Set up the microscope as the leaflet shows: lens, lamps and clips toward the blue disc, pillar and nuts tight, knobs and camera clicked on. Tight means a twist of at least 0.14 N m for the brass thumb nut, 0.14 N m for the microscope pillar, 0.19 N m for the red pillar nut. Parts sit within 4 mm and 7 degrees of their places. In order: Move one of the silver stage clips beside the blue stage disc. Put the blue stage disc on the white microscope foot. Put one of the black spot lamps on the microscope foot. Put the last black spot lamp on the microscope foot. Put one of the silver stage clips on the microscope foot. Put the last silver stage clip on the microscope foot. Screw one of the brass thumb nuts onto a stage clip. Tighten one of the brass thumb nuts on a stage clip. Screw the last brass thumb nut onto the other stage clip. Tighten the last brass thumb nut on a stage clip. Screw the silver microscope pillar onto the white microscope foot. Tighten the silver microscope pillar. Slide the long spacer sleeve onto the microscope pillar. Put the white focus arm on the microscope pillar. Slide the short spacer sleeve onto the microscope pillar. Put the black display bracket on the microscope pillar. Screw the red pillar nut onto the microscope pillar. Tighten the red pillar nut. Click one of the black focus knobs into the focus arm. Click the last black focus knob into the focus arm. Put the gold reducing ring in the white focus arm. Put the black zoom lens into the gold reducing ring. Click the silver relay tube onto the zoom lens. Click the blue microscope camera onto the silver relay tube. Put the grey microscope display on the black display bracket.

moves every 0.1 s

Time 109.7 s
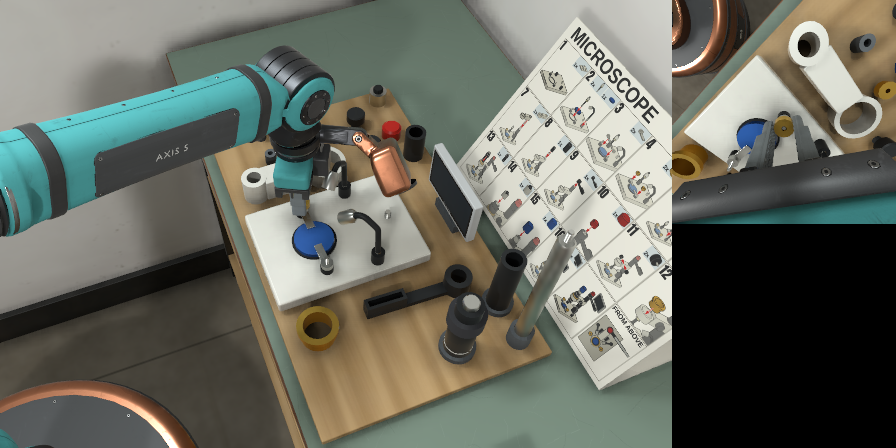C554 R488699404500600500512500599024

hold
hold
R499498499
hold
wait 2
R500499499500497500497
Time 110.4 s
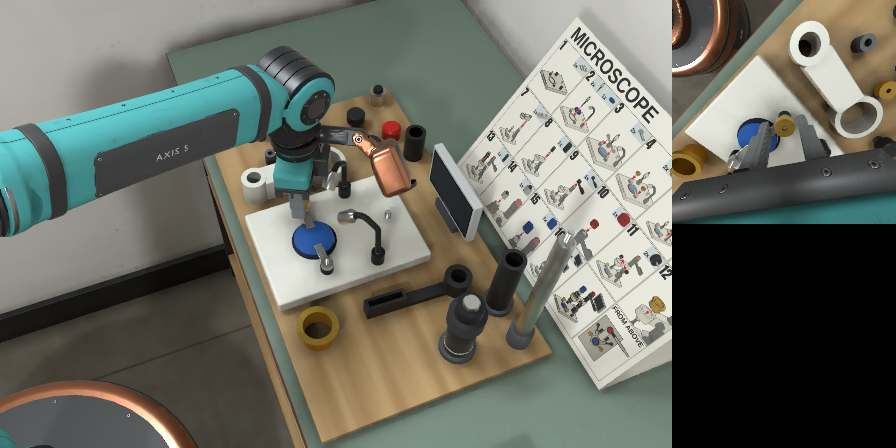C554 R488699404500600500512500599034

R500499499500491500500
R500498499500474500500
R499498499501457500500
R499498499501445500500
R499499499501440500500
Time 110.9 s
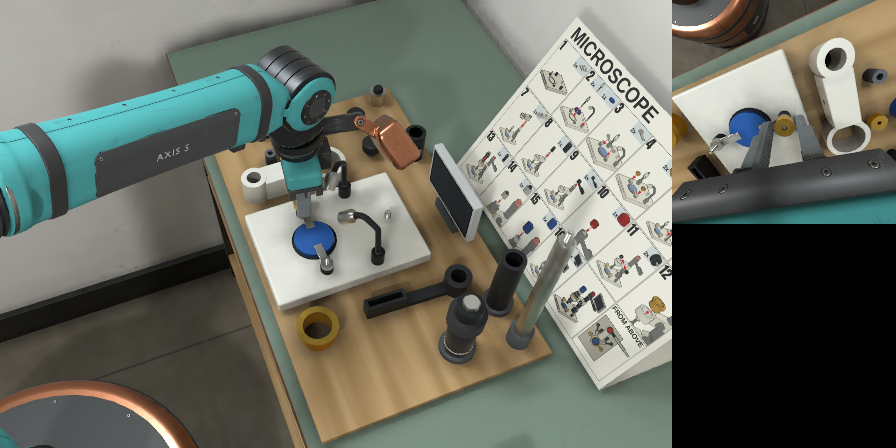C554 R488699404500600500469500595031

R499499499500439500500
R499499499500439500500
R499499499501439500500
R499499499501439500500
R499498499501439500500
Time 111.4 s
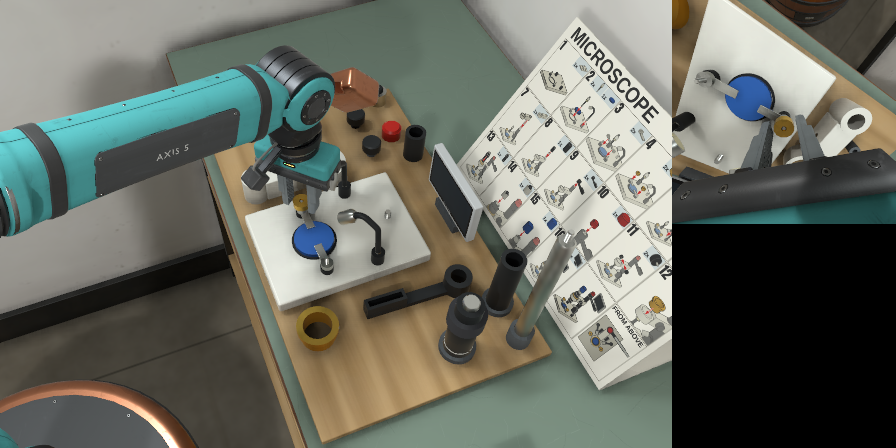C554 R488699404500600500406500533031

R500498499500442500500
R500498499500460500500
R500499499500480500485
R499499499501496500500
R499499499501506500500
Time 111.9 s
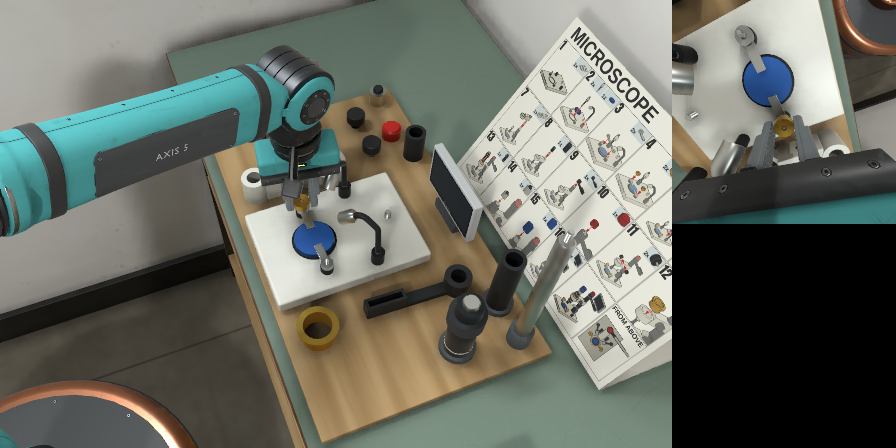C554 R488699404500600500402500480025

R499499499500526500500
R499499499500546500500
R499499499500561500500
R499499499500566500500
R499499499500567500500
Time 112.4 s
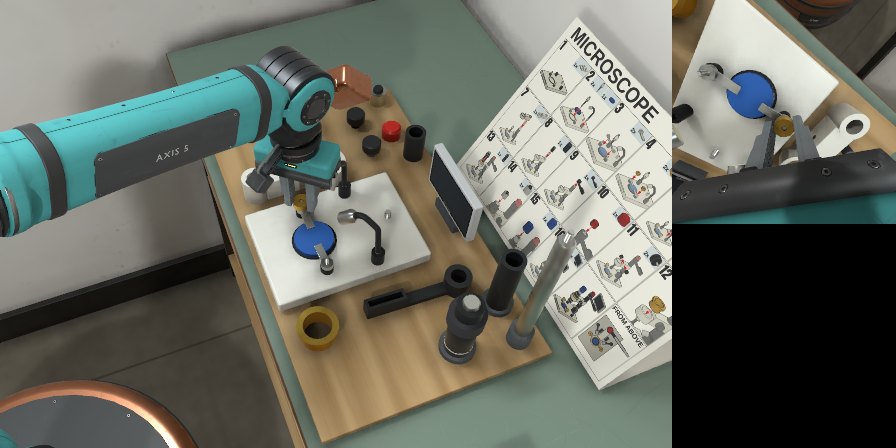C554 R488699404500600500406500533025

R499499499500567500500
R499499499500567500500
R500499499500567500500
R500499499500560500500
R500499499500540500500
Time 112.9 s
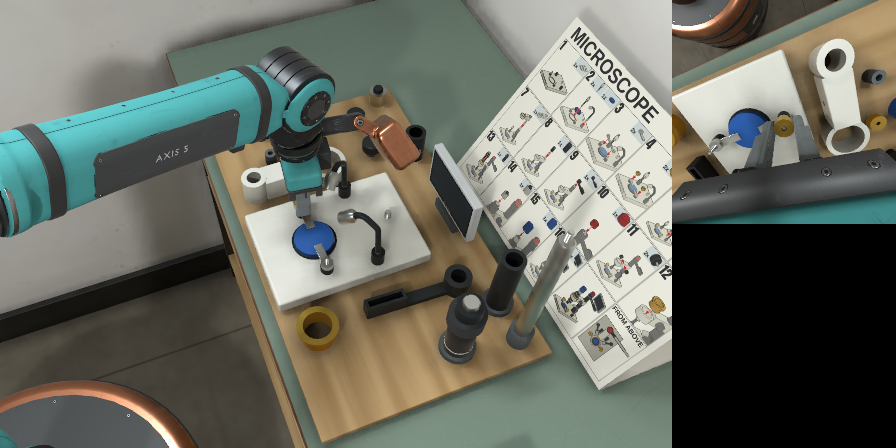C554 R488699404500600501486499599026

R499499499499520500500
hold
hold
hold
R499499499500500500510
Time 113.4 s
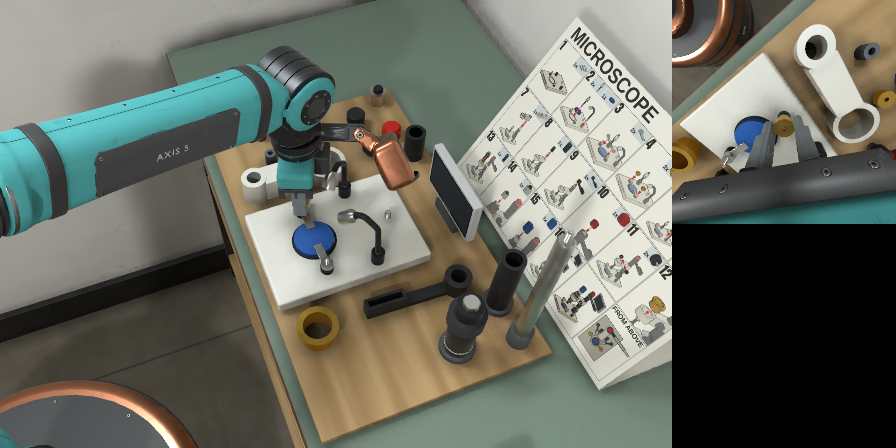C554 R488699404500600500504500600025

R499499499500500500509
hold
hold
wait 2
R500498499500500500483
hold
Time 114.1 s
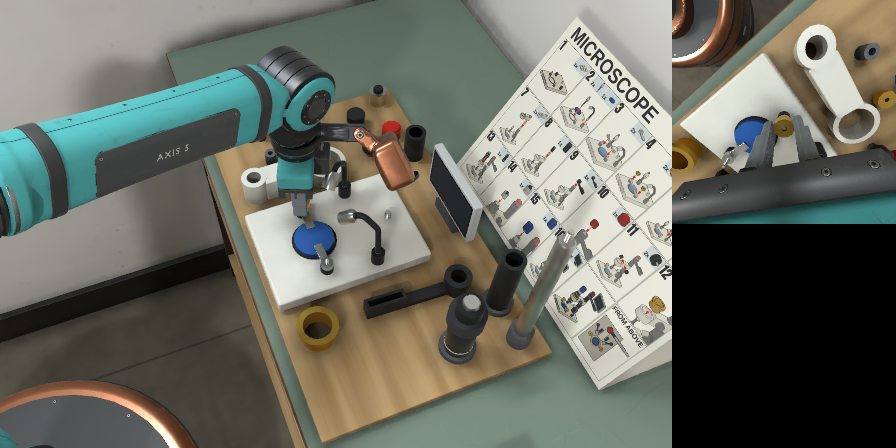C554 R488699404499600500504500600025

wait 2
R500498499500501499500
R500498499500506499500
R500498499500509499500
R499498499500508500500
R499498498500504500490
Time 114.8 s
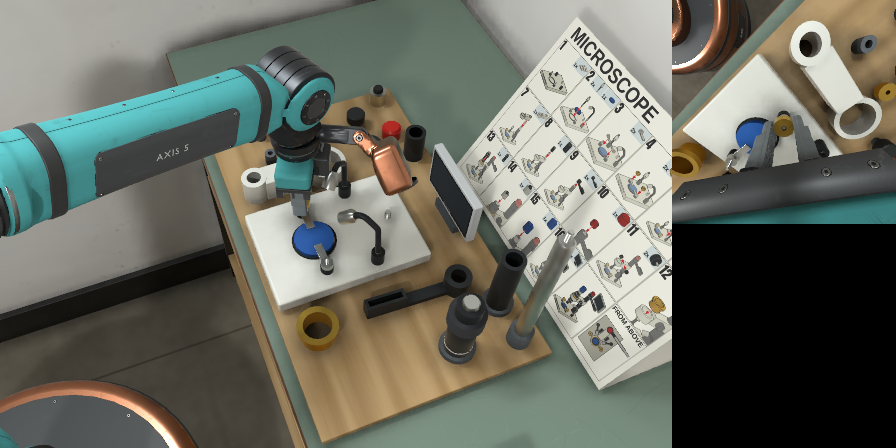C554 R488699404500600500511500599025

hold
hold
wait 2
R499498499500500500510
hold
hold
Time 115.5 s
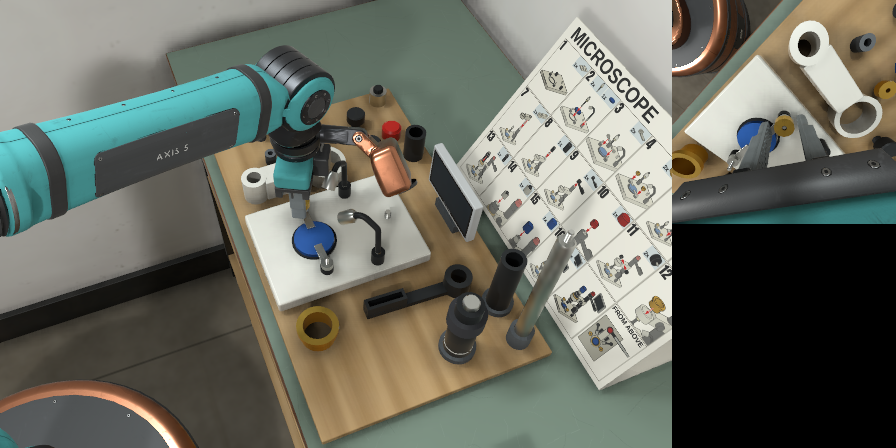C554 R488699404500600500512500599034

R499499499
hold
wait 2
R499499499500497500497
R499498499500491500500
R499498499500474500500
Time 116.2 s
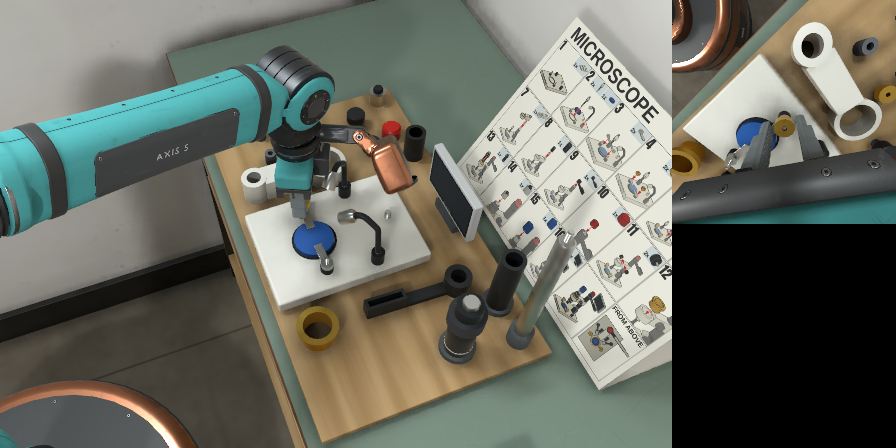C554 R488699404500600500506500600031

R500498499501457500500
R500499499501445500500
R500499499501440500500
R499499499500439500500
R499499499500439500500
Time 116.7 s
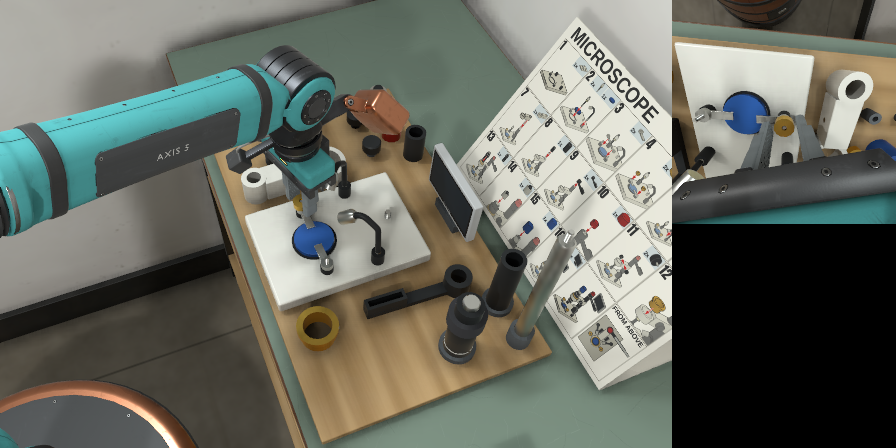C554 R488699404500600500430500571031

R499499499500439500500
R499499499501439500500
R499498499501439500500
R499498499501443500500
R500498499500460500500
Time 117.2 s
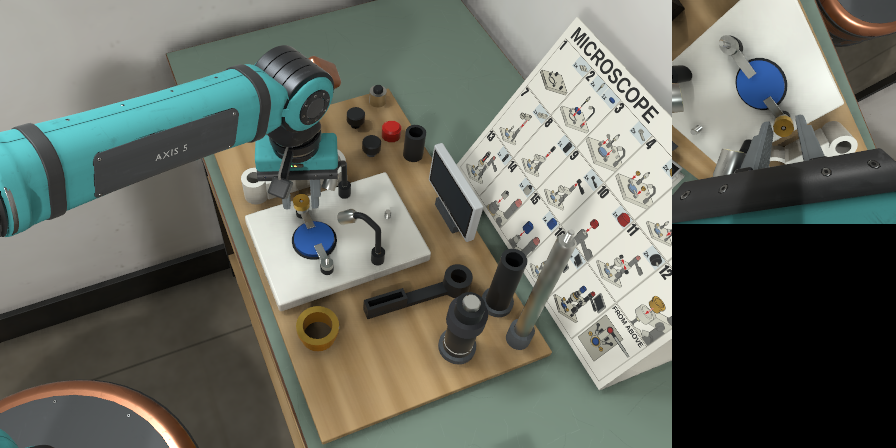C554 R488699404500600500401500490031

R500499499500480500485
R499499499500495500500
R499499499500506500500
R499499499500526500500
R499499499500547500500
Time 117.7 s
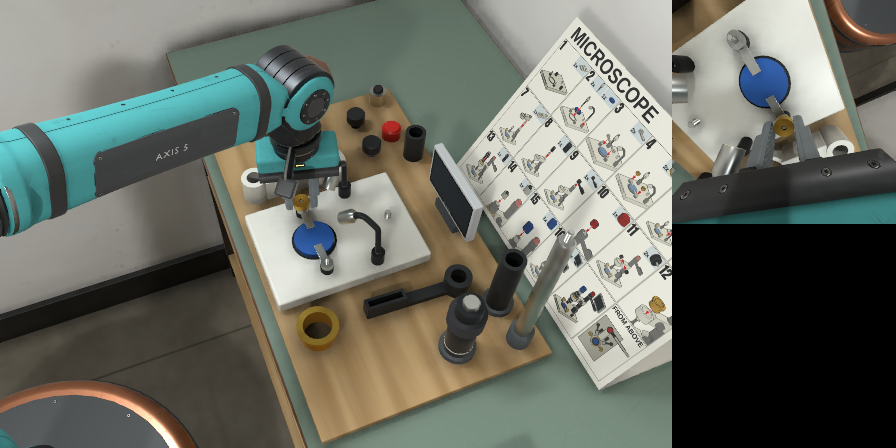C554 R488699404500600500400500496026

R499499499501561500500
R499499499501566500500
R499499499500566500500
R499499499500567500500
R499499499500567500500
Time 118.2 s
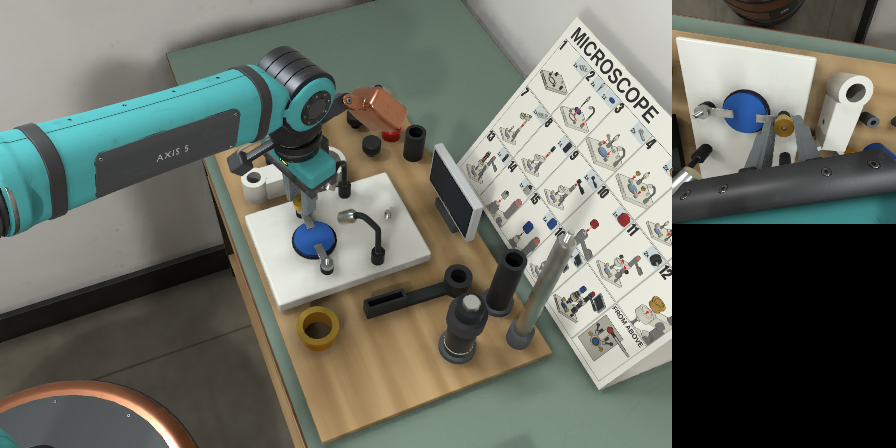C554 R488699404500600500441500581025

R499499499500567500500
R499499499500560500500
R500499499499540500500
R500499499499520500500
hold
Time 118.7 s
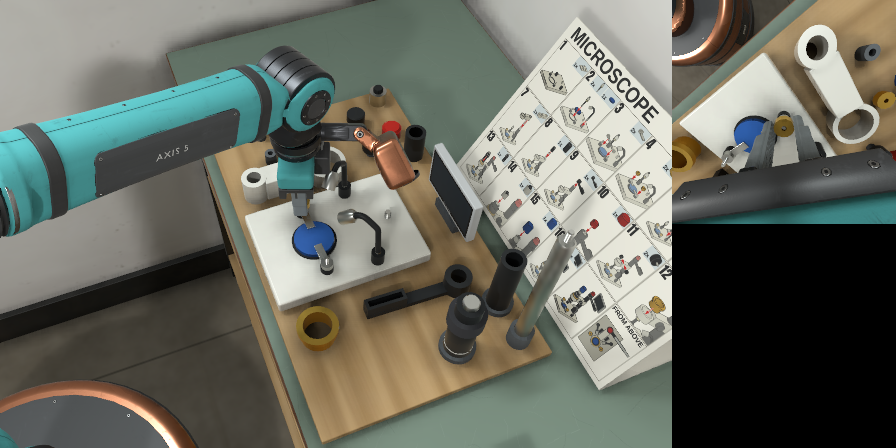C554 R488699404500600500503500600025

hold
hold
R499499499500500500510
R499499499500500500509
hold
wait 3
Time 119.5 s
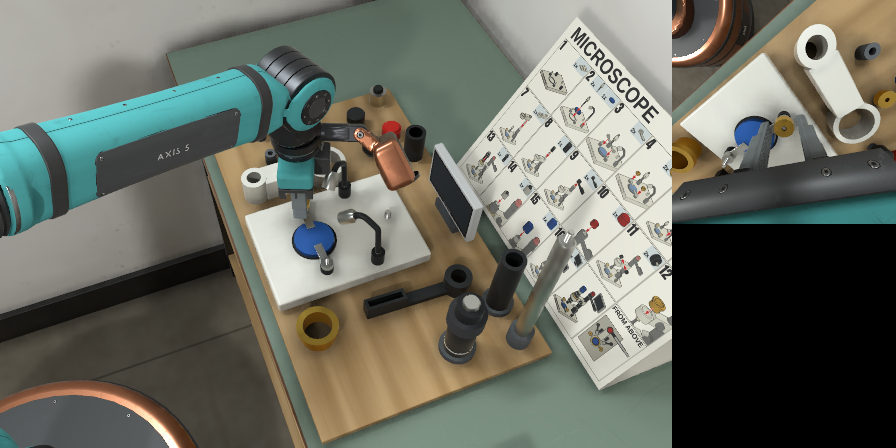C554 R488699404500600500504500600034

R499498499501500500483
hold
hold
hold
R499498499500501499500
R499498499500506500500
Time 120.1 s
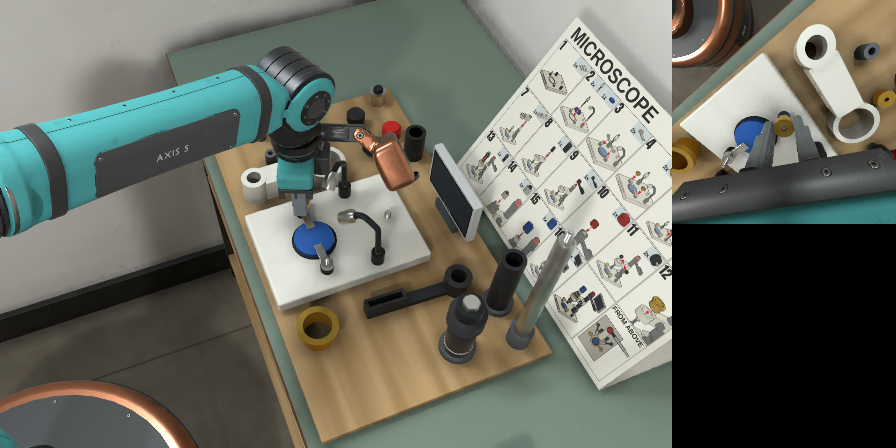C554 R488699404500600500504500600025

R499498499500509500500
R500498499500508500500
R500498499500504500490
hold
hold
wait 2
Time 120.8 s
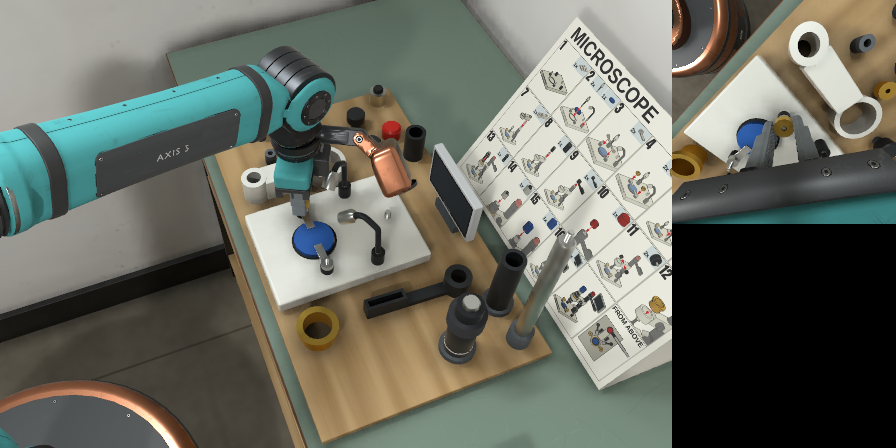C554 R488699404499600500512500599024

R499498499500500499510
hold
hold
R499499499500500500500
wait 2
R500499499500500500482
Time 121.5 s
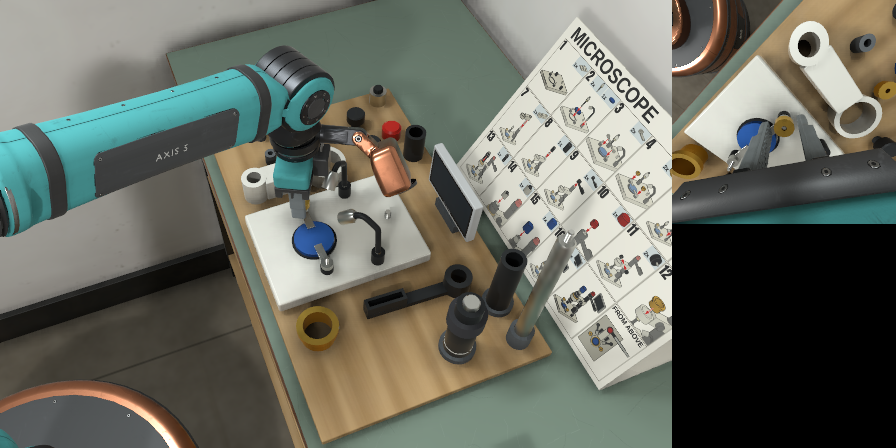C554 R488699404500600500512500599034

hold
hold
hold
hold
R499499499500510500500
R499499499500524500500
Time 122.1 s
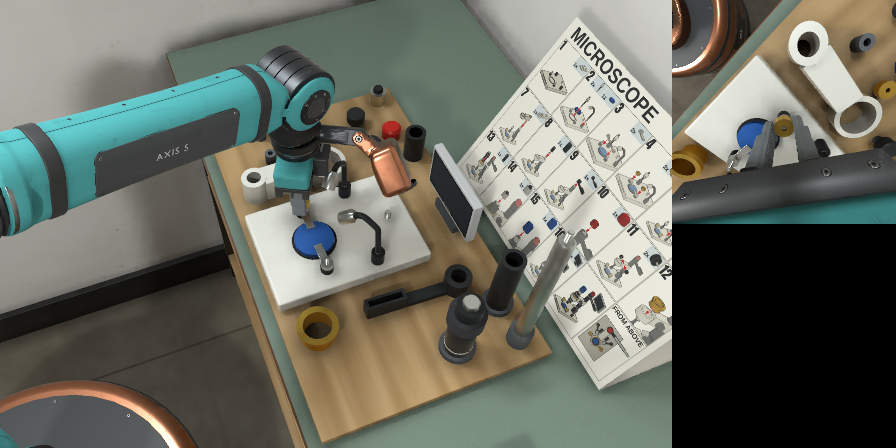C554 R488699404500600500513500599025

R499499499500526500500
R499499499500517500490
hold
hold
hold
hold
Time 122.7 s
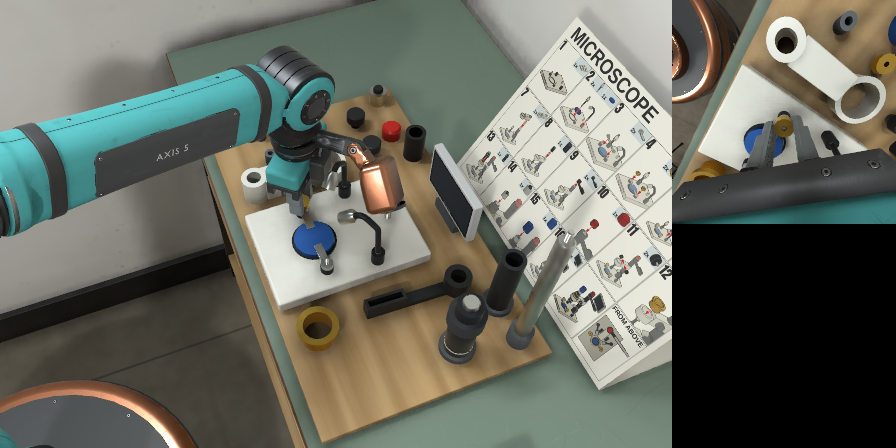C554 R488699404500600500536500593024

hold
R499499498500502500510
hold
hold
hold
R500495500500500500512
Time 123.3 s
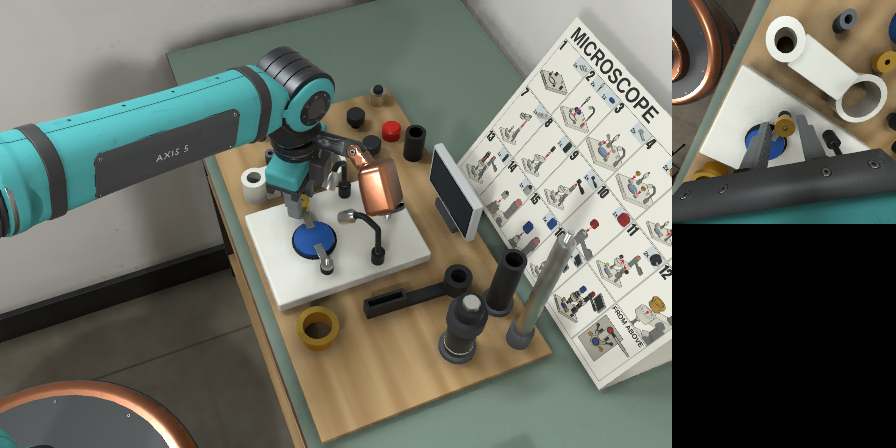C554 R488699404500600500538500593034

R500487500
R500480506500501500500
R501482522500503500500
R503489540500505500500
R505499553500506500500
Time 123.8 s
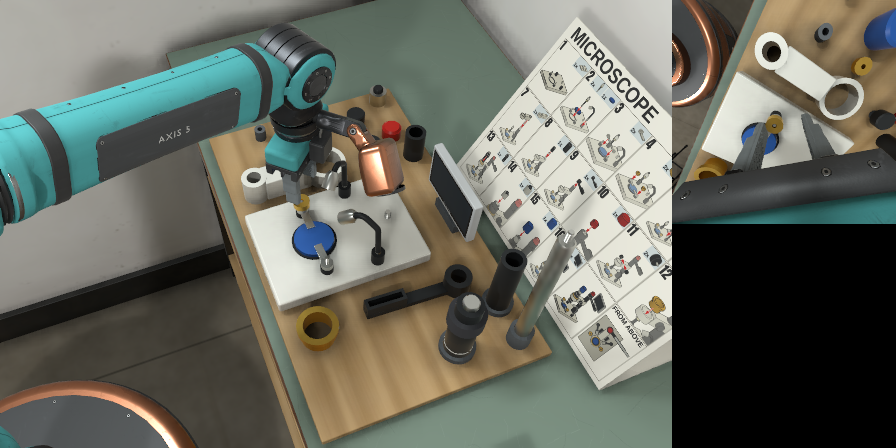C554 R488694408500600500540500592046

R506503557500507500500
R505505558501507500500
R505507556501507500500
R504511550501506500500
R503514540501505500500
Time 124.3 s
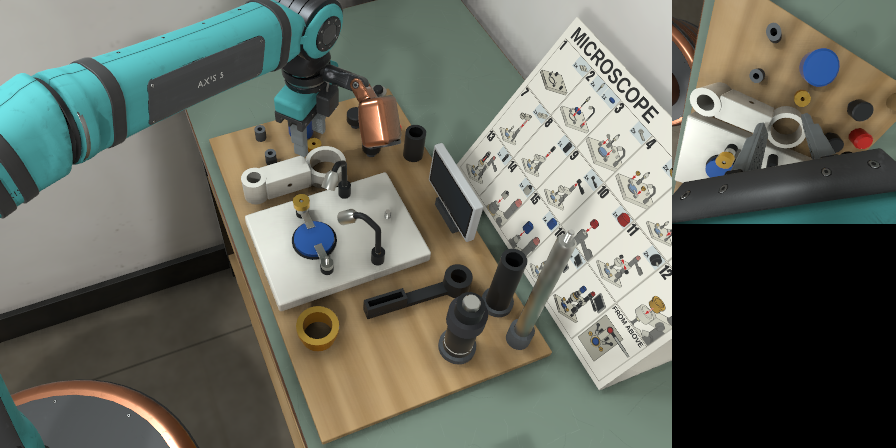C554 R491696435500600500550500587046

R502515524
R500513511501502500500
R500508503
R499503500
hold
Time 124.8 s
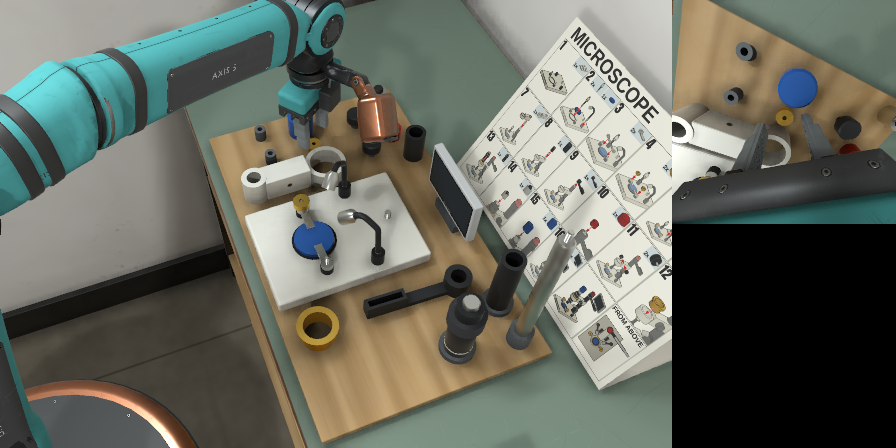C554 R491702442500600500552500585046

hold
hold
R499507499500500500488
R499514500
R499518500
R500516500
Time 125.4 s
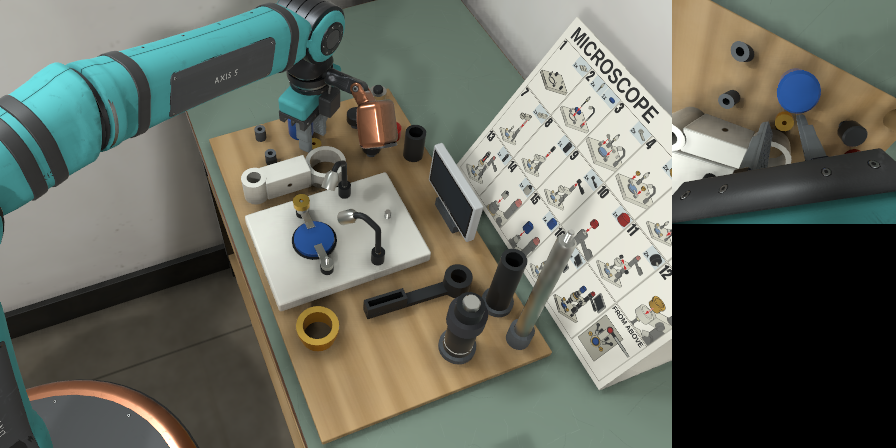C554 R491705442500600500552500585034

hold
R499504499500500499466
R499500499
hold
hold
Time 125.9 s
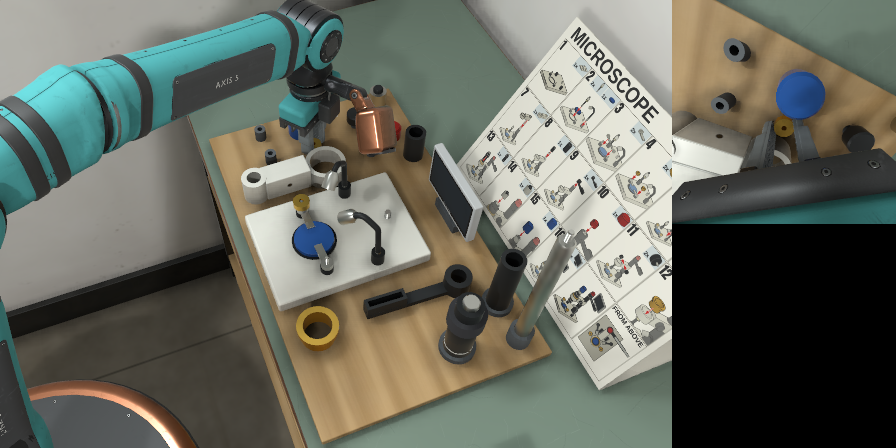C554 R491709442500600500552500585024

R499497499
R499486499500499500500
R498472499500498500500
R497454496500494500500
R495443489500490500500
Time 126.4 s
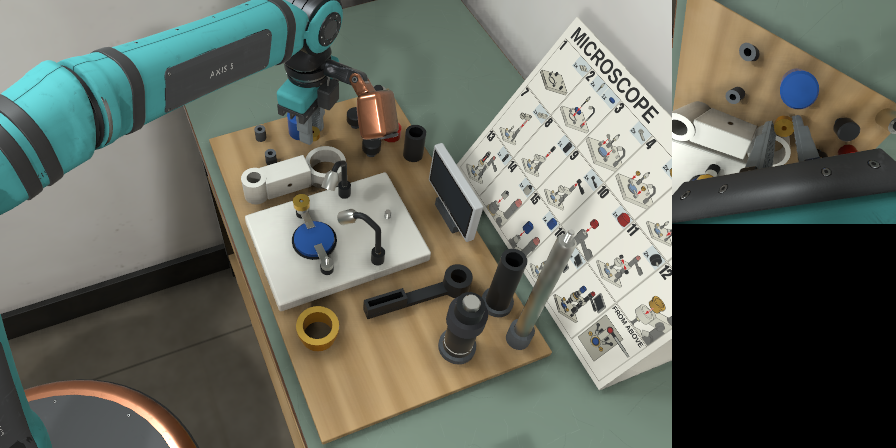C554 R491699442500600500549500587024

R496440475500483500500
R497446461500477500500
R499459447500473501500
R500472439500470500500
R501482433500469500500
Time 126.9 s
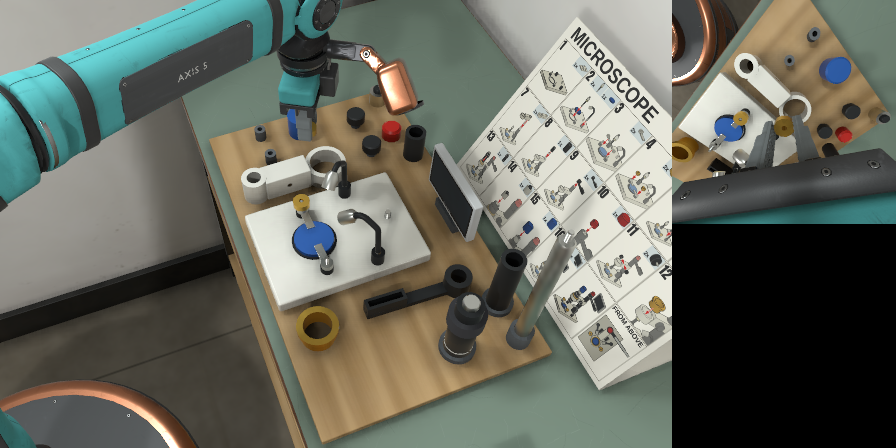C554 R490681425500600500518500598024

R501486431500468500500
R502490430500468500500
R503494430500468499500
R505504432500468499500
R508516436499469499500
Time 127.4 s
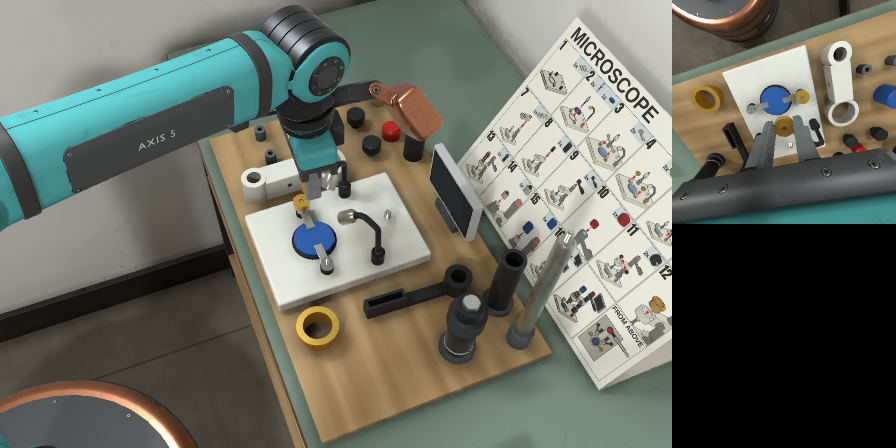C554 R492678393500600501466499594024

R511530448499473500500
R512538460499478500500
R511536475500485500500
R507527485500491499500
R503515493
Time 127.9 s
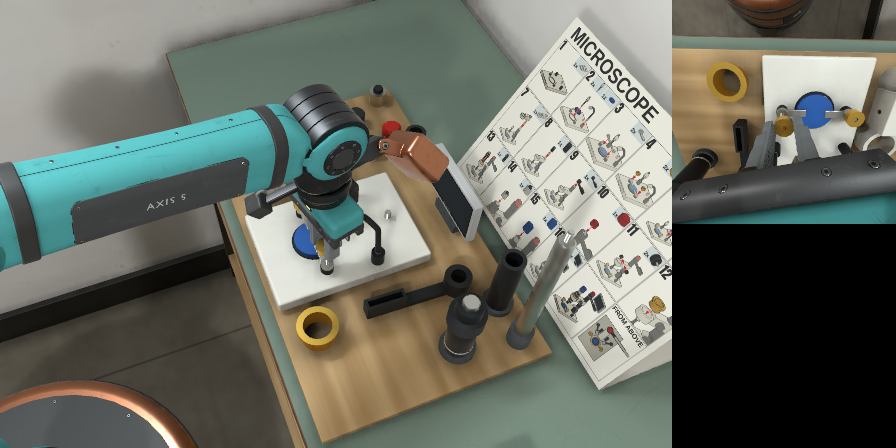C554 R497692379500600500442500581024

R501506497500498499500
hold
hold
hold
R500500500
R500502500
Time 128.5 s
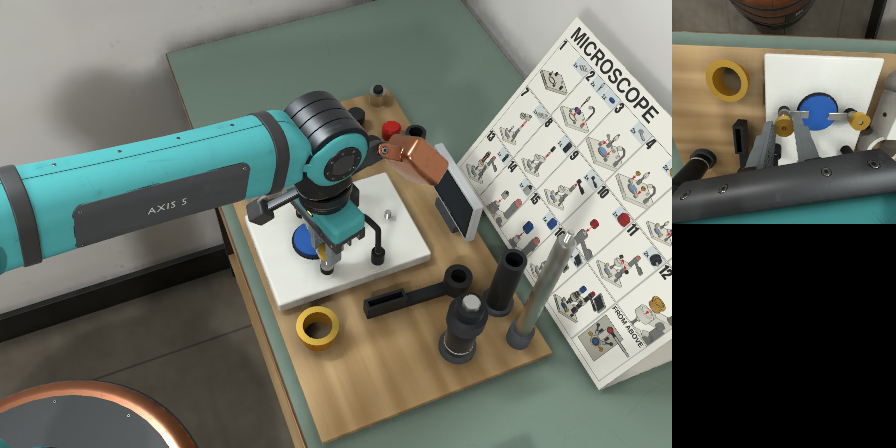C554 R497694379500600500441500581024

R500504499
R499504499
R499504499
R499504499
hold
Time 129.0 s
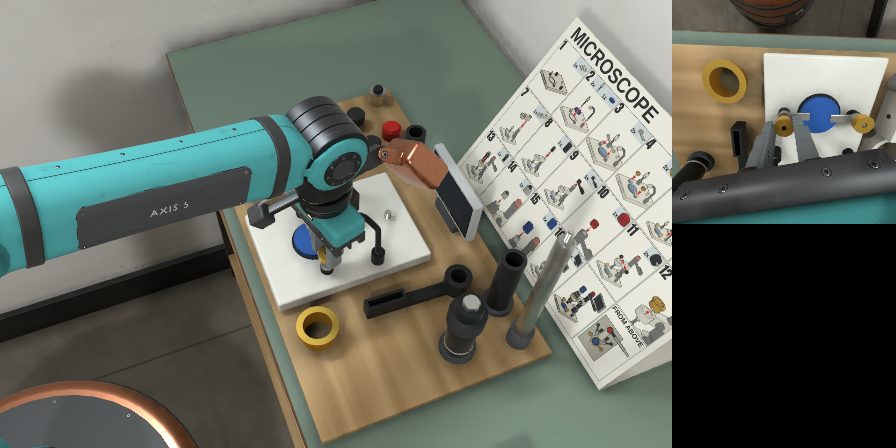C554 R497696379500600500441500581024

hold
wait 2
R499501499500500499500
R499503500
R500505500
R500504500500504500500
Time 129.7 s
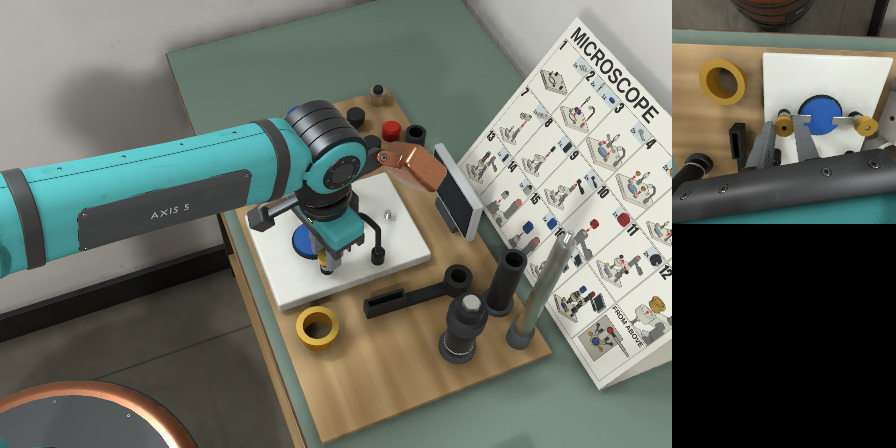C554 R497697379501600500441500581024

R500502499501522500500
R500501499501544500500
R499501499501560500500
R499501499500566500500
R499501499500568500500
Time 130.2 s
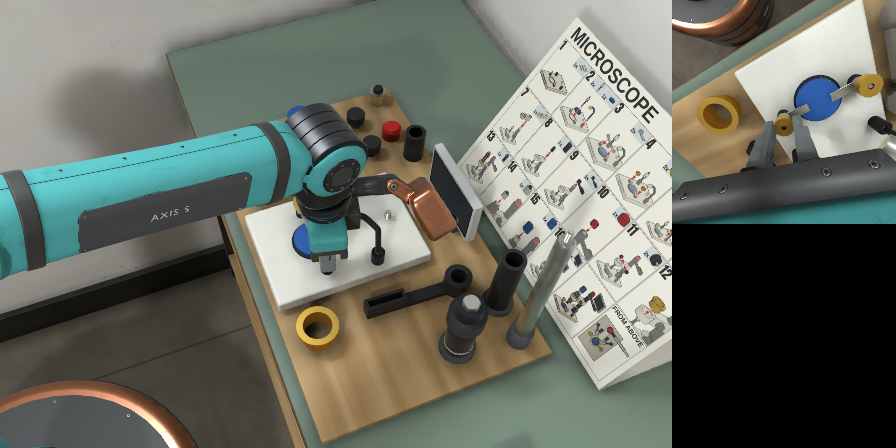C554 R497698379501600501489499599024

R500501499500568501500
R500501499500568501500
R500501499500568501500
R500501499500568500500
R499501499500568500500
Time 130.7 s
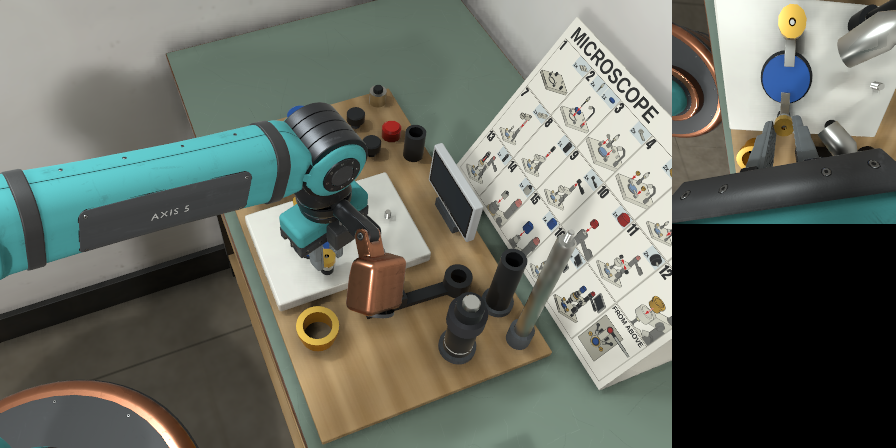C554 R497698379501600501585499553023

R499501499501568501500
R499501499501568501500
R499501499501568501500
R500501499501568501500
R500501499501560501500
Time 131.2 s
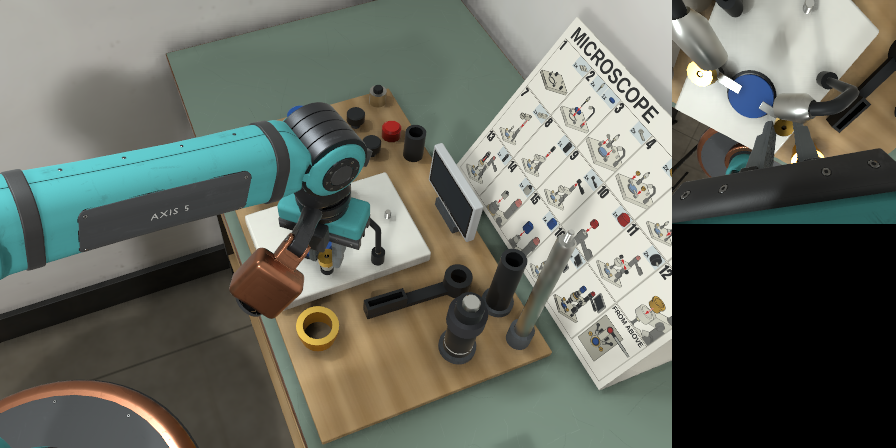C554 R497698379501600500594499465023

R500501499501539501500
hold
hold
R499501499500501500500
hold
hold
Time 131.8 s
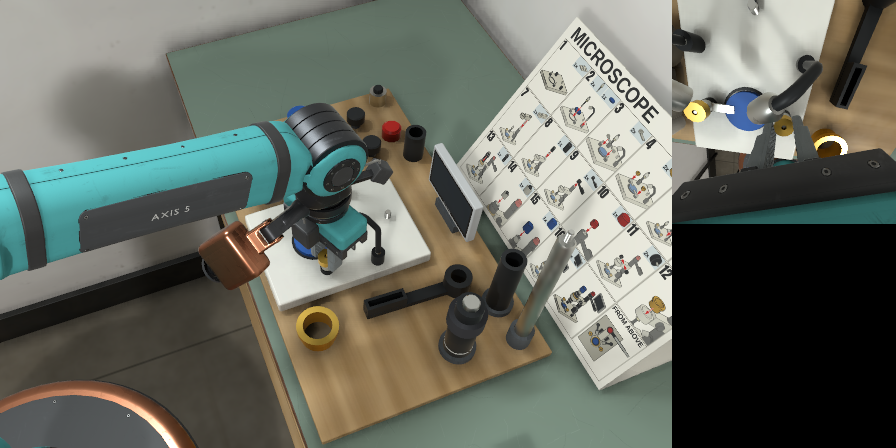C554 R497698379501600501570500428023

R499500499500497500510
R499500499499491501508
R499500499499473501500
R499498500500454500500
R499498499500440500500
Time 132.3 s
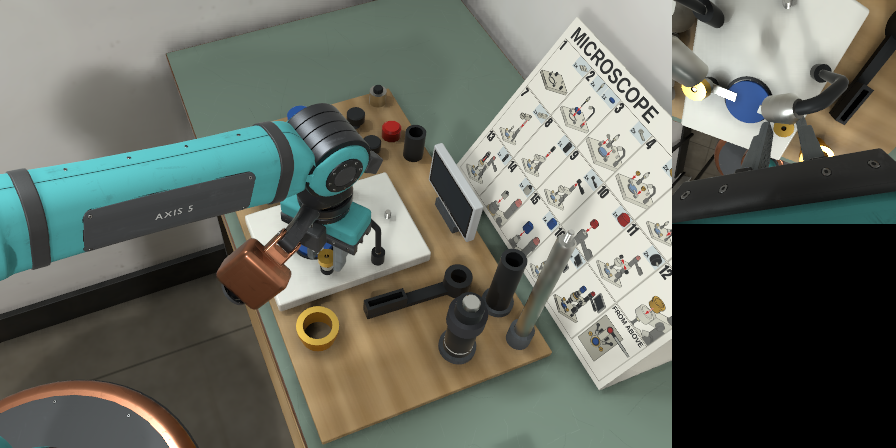C554 R497698379500600500591501458031

R499498499500435499500
R499499499500433499500
R499499500500433499500
R499499500500433500500
R500499499500434500500
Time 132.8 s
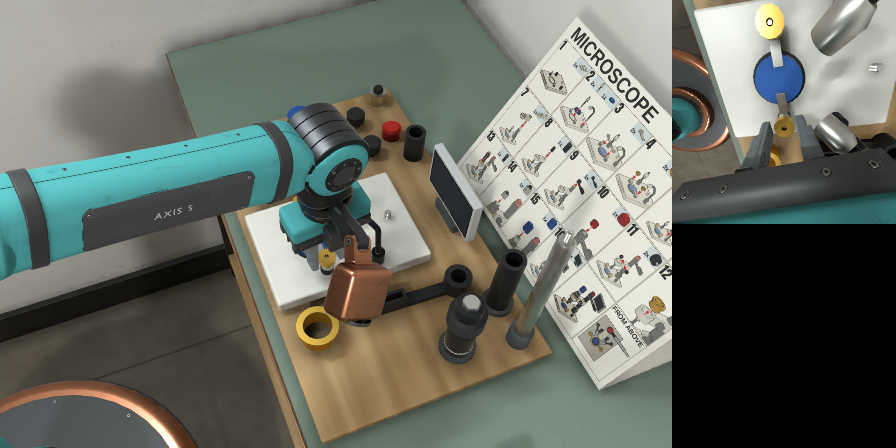C554 R497698379499600500584501554031

R500498499500434499500
R499498499501434499500
R498498499501433499500
R499499499500433500500
R499499499500434499500
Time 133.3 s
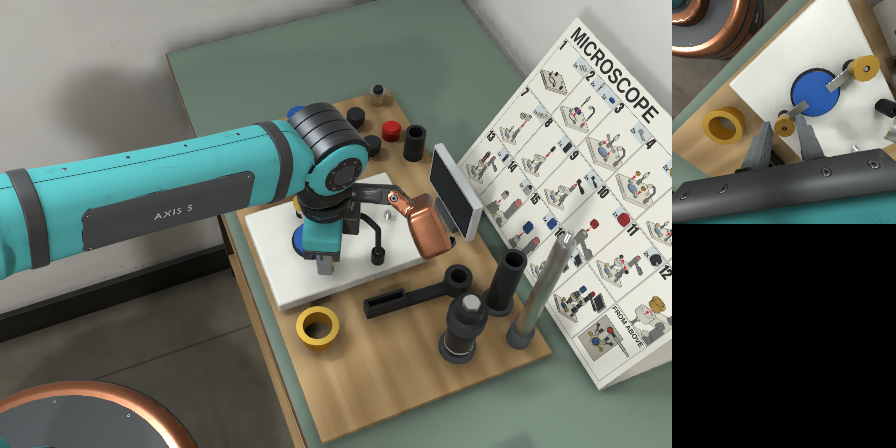C554 R497698379500600500499500600031

R500499500500434500500
R499499499501442500500
R499499499501462500500
R499499499501484500485
R499499499501498500500
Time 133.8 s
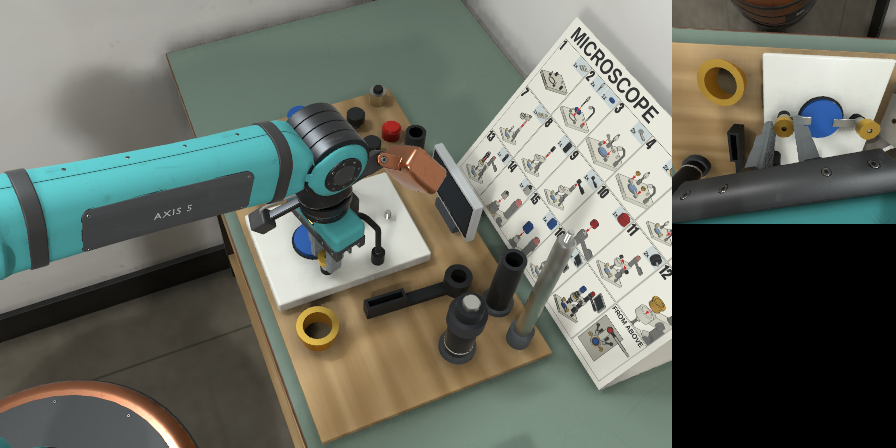C554 R497698379500600500440500580024

R500499500500512500500
R500499500500533500500
R500499500500552500500
R500499499500563500490
R500499499500567499500
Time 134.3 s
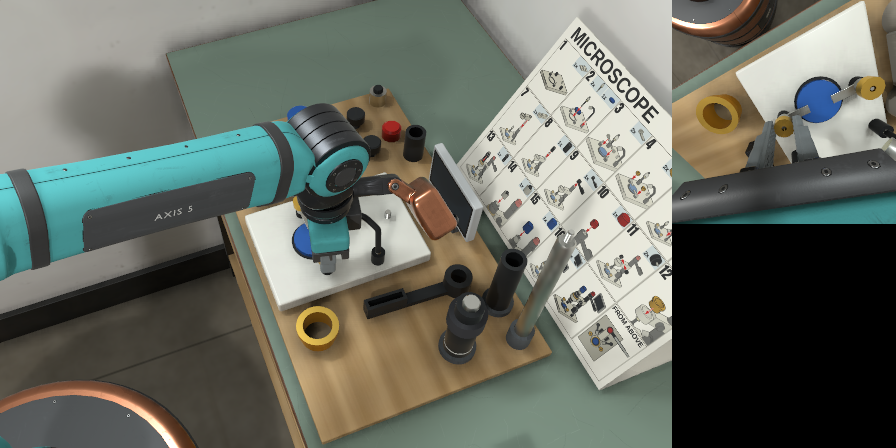C554 R497698379499600501487499599024

R500499499499567499500
R499499499499567500500
R499499499499567500500
R499499499500567500500
R499499499500567501500
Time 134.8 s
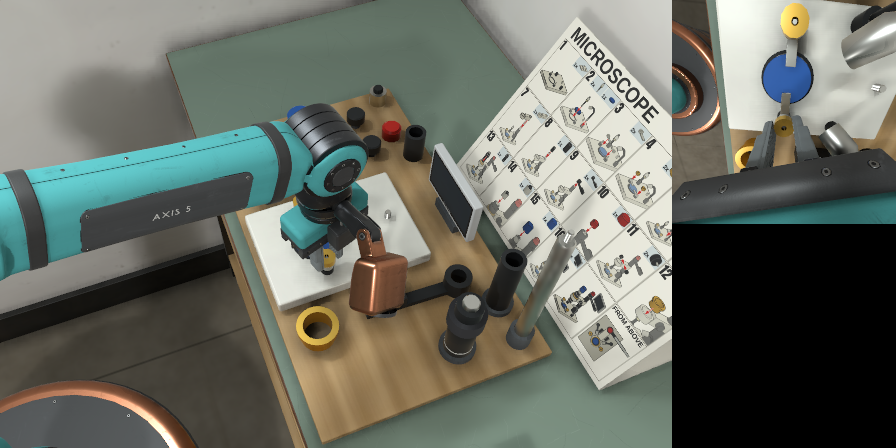C554 R497698379500600500577499563024

R499499499500567501500
R499499499500567501500
R499499499500567501500
R499499499500567501500
R499499499500567501500
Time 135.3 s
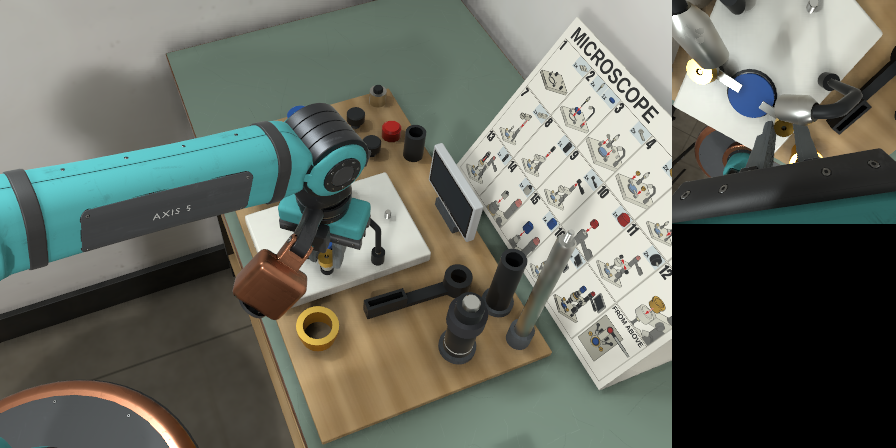C554 R497698379501600500591500458024

R499499499500553501500
R499499499500531501500
hold
R499499499501503500500
hold
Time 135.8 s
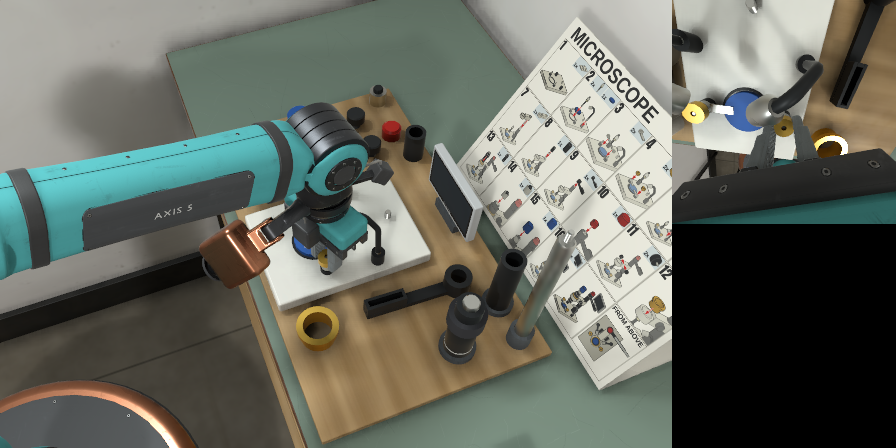C554 R497698379500600500569500428024

hold
R499499499500500500510
R499499499500497500508
R499498499500491500500
R499498500501472500500
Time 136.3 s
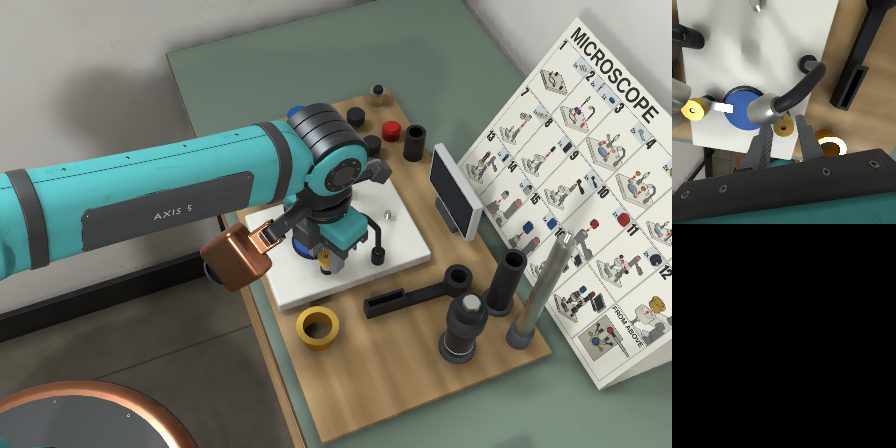C554 R497698379500600500574500432032

R499498500500453500500
R499499500500439500500
R500499499500435500500
R500499499500433500500
R499499499500433499500
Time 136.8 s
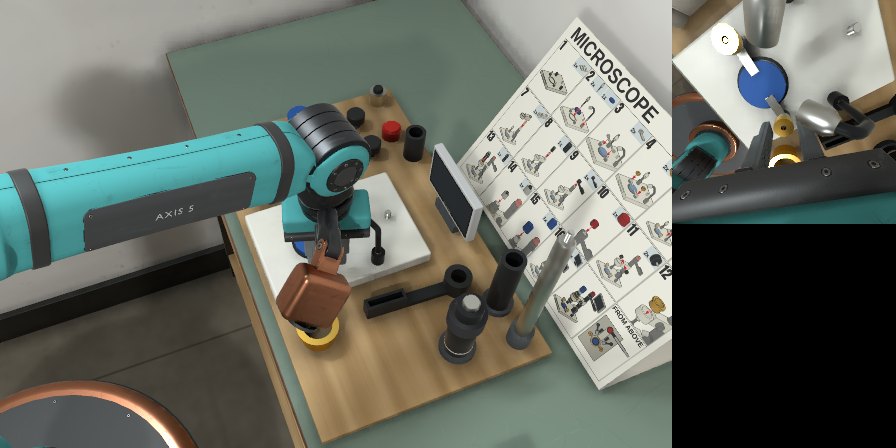C554 R498698379499600500599501517032

R499499499500433499500
R499499499500433499500
R499499499500433500500
R499499500500433500500
R499498500501434500500
